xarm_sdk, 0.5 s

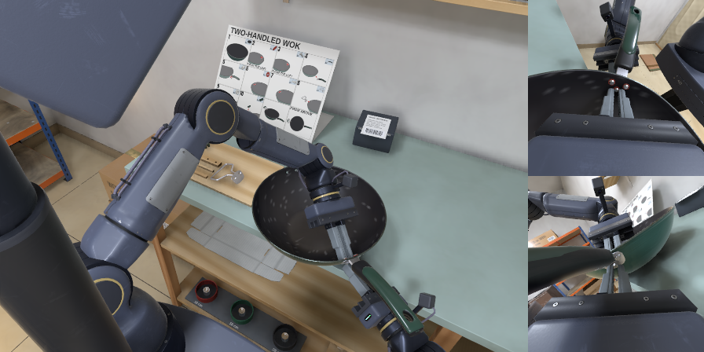R 424 -128 55, 50 86 9, 79 -41 -46, 7. L 446 -103 67, -54 -64 -55, -83 52 22, 8. Base. Camera -70 -199 746, 64 38 -67, 51 -86 0
right.set_servo_cartesian([424.4, -128.5, 55.1, -79.3, -62.3, -39.7])
right.set_gripper_position(55)
left.set_servo_cartesian([445.5, -103.4, 67.4, 157.7, -53.9, -103.6])
left.set_gripper_position(60)
base.move(0.0, 0.0, 0.0)

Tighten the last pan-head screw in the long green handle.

right.set_servo_cartesian([426.5, -124.1, 56.7, -77.2, -68.5, -43.6])
right.set_gripper_position(35)
left.set_servo_cartesian([442.8, -107.9, 65.6, 179.9, -56.7, -126.9])
left.set_gripper_position(0)
